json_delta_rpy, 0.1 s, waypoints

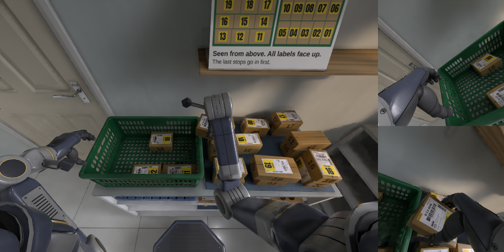R 506 -102 288, 0 -1 -100, 94 -33 1, 89, tips 15 -4 124, 21 100 125, 4 100 125, -13 100 122, -28 96 107. L 384 387 280, 24 0 -97, -97 -1 -24, 79, tips 15 0 124, 21 -94 125, 4 -94 125, -13 -94 122, -28 -95 107. Base. Head 0 50. Camera 110 1 749, 64 0 -77, 0 -100 0

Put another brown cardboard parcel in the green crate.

{"right": {"position": {"x": -20.0, "y": 85.0, "z": 0.0}, "rotation": {"roll": 0.3, "pitch": 0.5, "yaw": -4.4}, "grip": 0.78, "thumb": {"thumb_x": -0.8, "thumb_y": 27.1, "thumb_z": 1.1}, "index": {"index_x": -0.5, "index_y": -15.4, "index_z": 2.1}, "middle": {"middle_x": 0.2, "middle_y": -8.1, "middle_z": 0.2}, "ring": {"ring_x": 0.0, "ring_y": -4.3, "ring_z": 0.7}, "little": {"little_x": 0.0, "little_y": 0.2, "little_z": 0.5}}, "left": {"position": {"x": 0.0, "y": 0.0, "z": -0.2}, "rotation": {"roll": -0.3, "pitch": 0.6, "yaw": 0.1}, "grip": 0.82, "thumb": {"thumb_x": -0.1, "thumb_y": 0.0, "thumb_z": 0.0}, "index": {"index_x": -0.1, "index_y": 0.4, "index_z": 0.2}, "middle": {"middle_x": 0.0, "middle_y": 0.6, "middle_z": 0.0}, "ring": {"ring_x": 0.0, "ring_y": -0.2, "ring_z": 0.0}, "little": {"little_x": -0.3, "little_y": -0.9, "little_z": 0.2}}, "base": {"forward": 0.1, "left": 0.6, "turn_left": 0.0}, "head": {"pan": 0.2, "tilt": 0.0}}
